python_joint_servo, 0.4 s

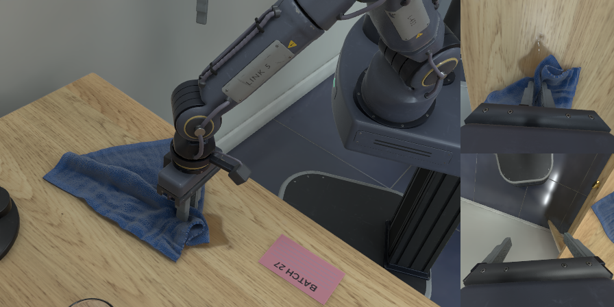R joints -42 50 -10 76 -10 67 40, 475 70 934, 0 0 -100, 0 100 0, 110. L joints 41 33 1 97 -24 39 -45, 383 493 777, 1 0 -100, 36 93 1, 14. Torso joints 464. Camera 236 1077 1499, 11 -71 -69, -96 -24 10
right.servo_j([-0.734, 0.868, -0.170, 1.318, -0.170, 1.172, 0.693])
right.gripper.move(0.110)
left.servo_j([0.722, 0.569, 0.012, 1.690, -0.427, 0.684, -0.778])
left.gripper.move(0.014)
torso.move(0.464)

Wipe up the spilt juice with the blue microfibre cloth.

right.servo_j([-0.735, 0.868, -0.170, 1.316, -0.170, 1.174, 0.694])
left.servo_j([0.776, 0.571, 0.029, 1.676, -0.424, 0.696, -0.866])
left.gripper.move(0.007)
